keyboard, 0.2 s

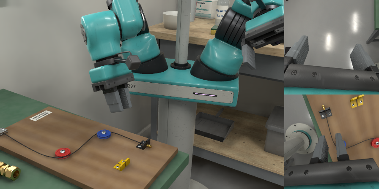R -53 319 651, 26 92 -29, -64 -6 -77, 20. L 289 183 638, -14 62 -77, -67 52 53, 94. Camera 428, 0 41 91, 100 0 0

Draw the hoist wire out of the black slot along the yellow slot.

R> d19 f26 s9 i3 q2 j1
